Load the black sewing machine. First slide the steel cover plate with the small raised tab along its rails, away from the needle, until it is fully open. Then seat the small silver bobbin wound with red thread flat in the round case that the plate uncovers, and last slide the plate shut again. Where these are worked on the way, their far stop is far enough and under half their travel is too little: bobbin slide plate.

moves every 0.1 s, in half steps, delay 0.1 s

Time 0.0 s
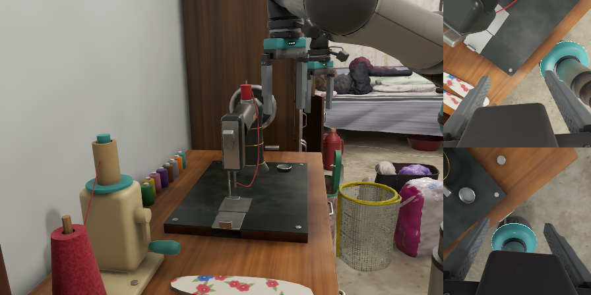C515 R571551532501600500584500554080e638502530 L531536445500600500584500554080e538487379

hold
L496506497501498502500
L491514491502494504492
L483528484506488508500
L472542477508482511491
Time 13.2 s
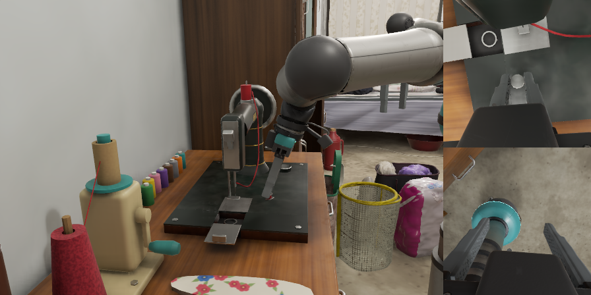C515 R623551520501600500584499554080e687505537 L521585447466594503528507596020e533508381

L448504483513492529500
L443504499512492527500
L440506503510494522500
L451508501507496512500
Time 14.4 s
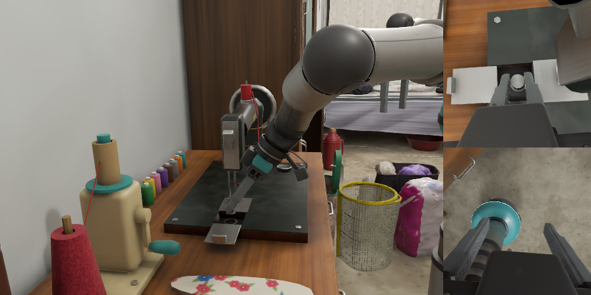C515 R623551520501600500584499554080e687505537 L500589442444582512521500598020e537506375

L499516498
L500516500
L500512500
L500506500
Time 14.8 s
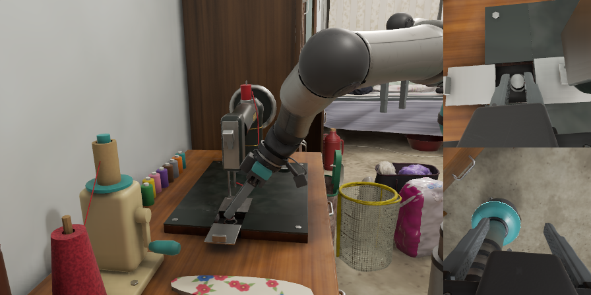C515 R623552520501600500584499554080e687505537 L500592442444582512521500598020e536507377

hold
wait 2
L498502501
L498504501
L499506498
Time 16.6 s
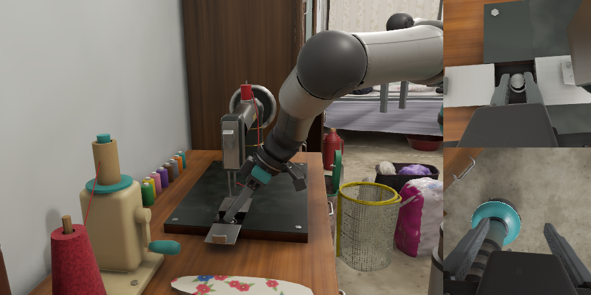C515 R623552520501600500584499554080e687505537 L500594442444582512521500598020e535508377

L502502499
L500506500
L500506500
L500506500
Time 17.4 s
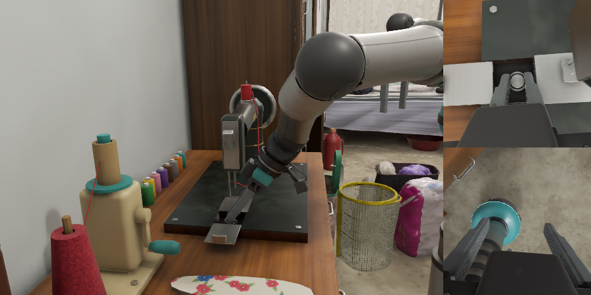C515 R623551520501600500584499554080e687505537 L500595442444582512521500598020e535508378

hold
hold
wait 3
L500500500500500500505
L500500500500500500503
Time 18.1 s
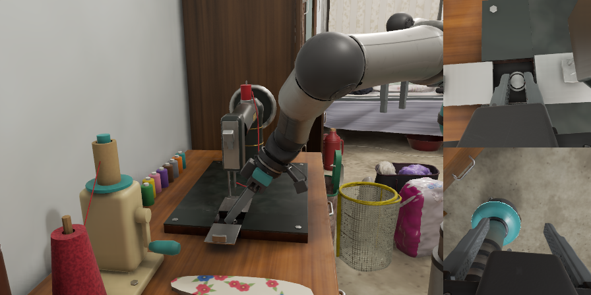C515 R623552520501600500584499554080e687505537 L500595442444582512521500598020e535508378

hold
hold
hold
hold
L502488499
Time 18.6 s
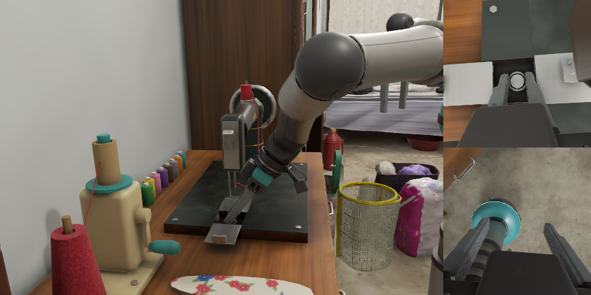C515 R623552520501600500584499554080e687505537 L500595442444582512521500598023e535508378

L502476499
L500462496
L498456488
L497464465
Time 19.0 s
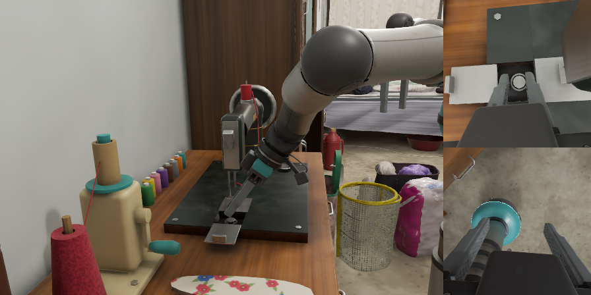C515 R623552520501600500584499554080e687505537 L500589442444582512521500598023e536506376

L495478439500500500497
L493490424
L492496421
L492500421
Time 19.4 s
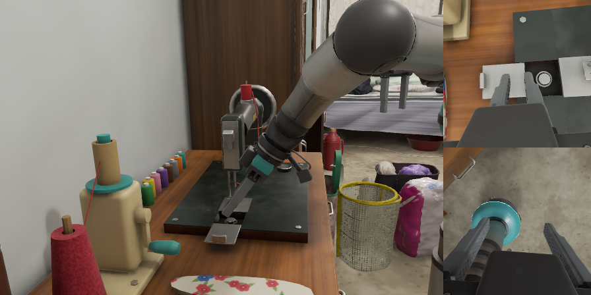C515 R623552520501600500584499554080e687505537 L499584428444582512521500598020e545499367

L490504430
L489516454
L490528481
L491528496
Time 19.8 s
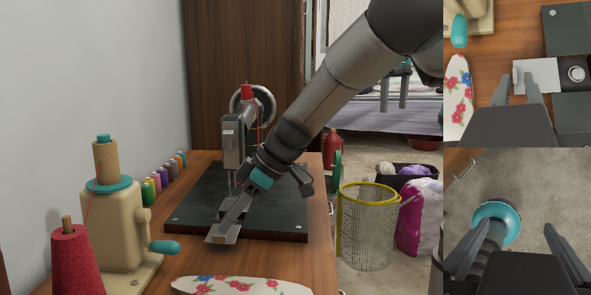C515 R623551520501600500584499554080e687505537 L496587416444582512521500598020e552494361

L494522501
L496512502
hold
hold
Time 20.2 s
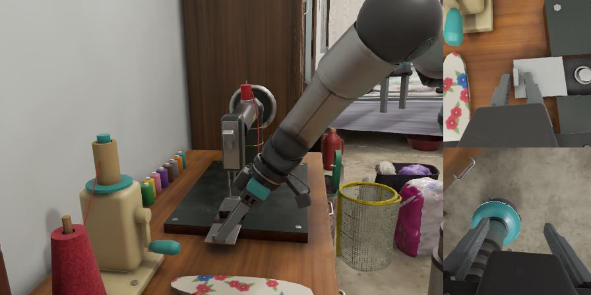C515 R623552520501600500584499554080e687505537 L495591416444582512521500598020e550496362

hold
L502500508
L503500519
L505500527
L505500531
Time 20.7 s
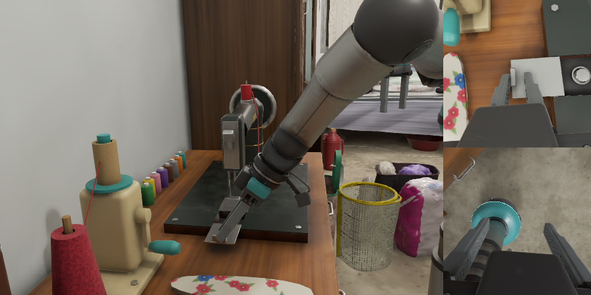C515 R623551520501600500584499554080e687505537 L495591417444582511521500598020e549497363

L506500533
L506500533
L505500531
L505500531
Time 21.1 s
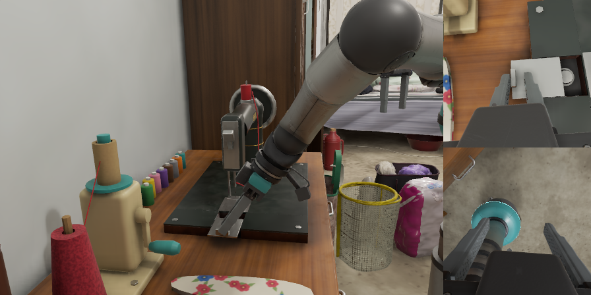C515 R623551520501600500584499554080e687505537 L497591424444582512521500598020e545499366

L506500528
L506500524
L504500516
L501500511
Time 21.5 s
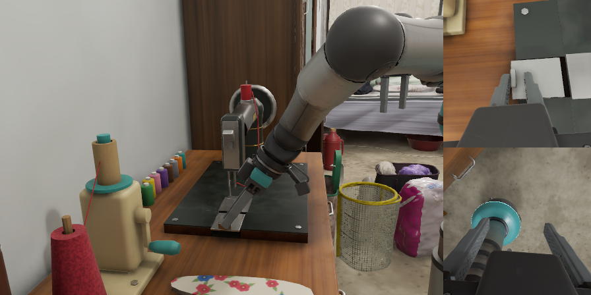C515 R623552520501600500584499554080e687505537 L498591430444582512521500598020e542502369

L501500506
L501500506
hold
L501500506
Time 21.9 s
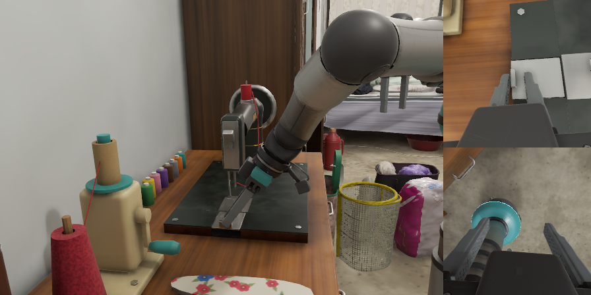C515 R623551520501600500584499554080e687505537 L498591431444582511520501598021e541502370

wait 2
L502494499
L503484494502502499517
L510466488e525484475
L516452483500500496540e534482470
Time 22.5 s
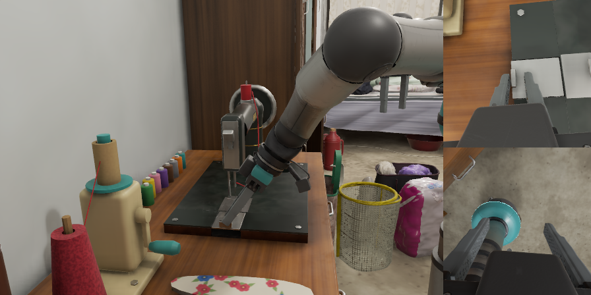C515 R623552520501600500584499554080e687505537 L499589431444582512521500598025e543501368

L517450473498500488533e541474467
L519454463497500481537
L516466466498500483500
L510478476498500488500
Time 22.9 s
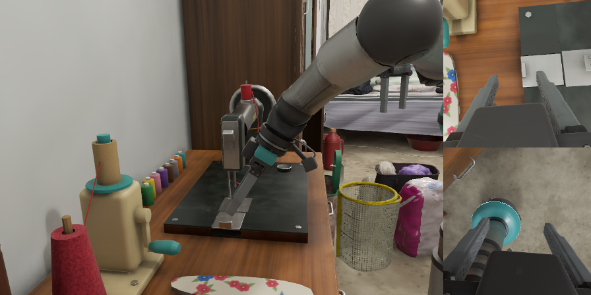C515 R623551520501600500584499554080e687505537 L502579425451586510521500598061e551496361

L502490487499500494500
hold
hold
hold
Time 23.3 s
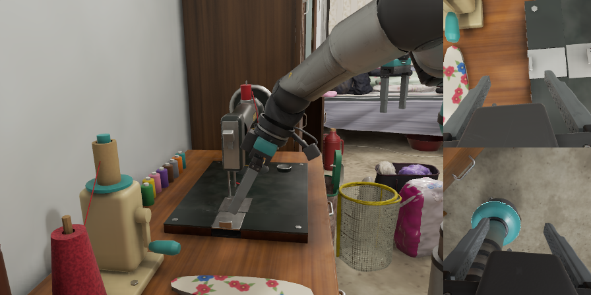C515 R623552520501600500584499554080e687505537 L503576422456589510521500598080e555493359

hold
hold
hold
hold
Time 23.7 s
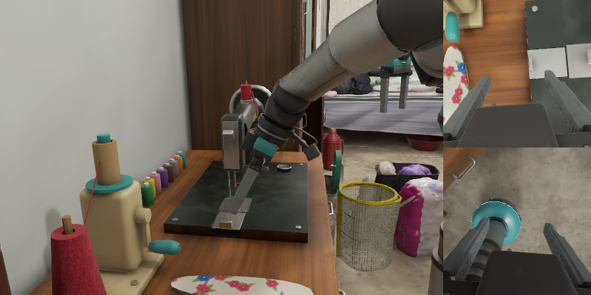C515 R623552520501600500584499554080e687505537 L503576422455589510521500598080e555493359

hold
hold
hold
hold
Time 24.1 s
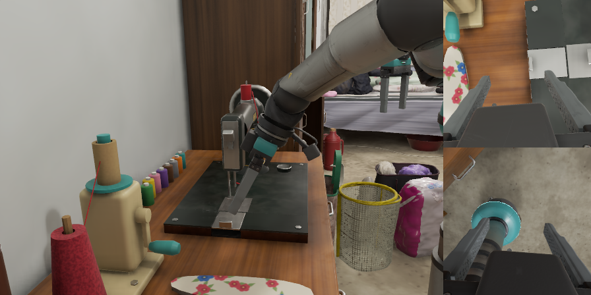C515 R623552520501600500584499554080e687505537 L503576422455589510521500598080e555493359

done
